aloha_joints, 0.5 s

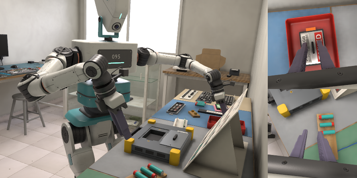R joints 69 42 -48 80 -91 97 -50, 547 -211 151, 5 42 -91, 99 -12 0, 28. L joints 64 79 -72 99 -116 69 57, 496 518 46, 33 22 -92, 54 -84 0, 28. Torso joints 328. Base. Camera 1172 -663 492, -77 59 -23, 60 80 5
[1.112, 1.379, -1.260, 1.723, -2.020, 1.206, 0.989, 0.22, 1.199, 0.728, -0.843, 1.401, -1.591, 1.700, -0.866, 0.22, 0.328, 0.000, 0.000, 0.000]

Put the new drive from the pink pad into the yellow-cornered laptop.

[1.168, 1.584, -1.192, 1.790, -1.948, 1.295, 0.500, 0.22, 1.199, 0.728, -0.843, 1.401, -1.591, 1.700, -0.865, 0.22, 0.328, 0.000, 0.000, 0.000]
